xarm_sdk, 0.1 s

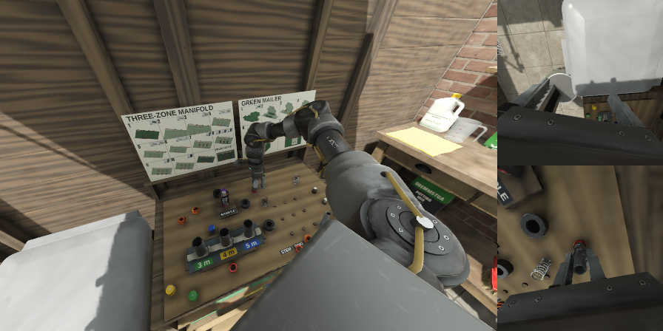R 548 -475 77, 0 0 -100, 87 -49 0, 26. L 441 352 346, 0 0 -100, 80 -60 0, 110. Base. Camera 115 -57 692, 58 -51 -64, -66 -75 0
right.set_servo_cartesian([548.1, -474.5, 77.4, -180.0, 0.1, 60.9])
right.set_gripper_position(198)
left.set_servo_cartesian([441.3, 351.7, 346.3, 179.8, 0.0, 53.0])
left.set_gripper_position(850)
base.move(0.0, 0.0, 0.0)

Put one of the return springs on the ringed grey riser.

right.set_servo_cartesian([547.2, -473.8, 74.9, -180.1, 0.0, 60.9])
right.set_gripper_position(153)
left.set_servo_cartesian([440.7, 352.1, 346.3, 179.8, 0.0, 53.0])
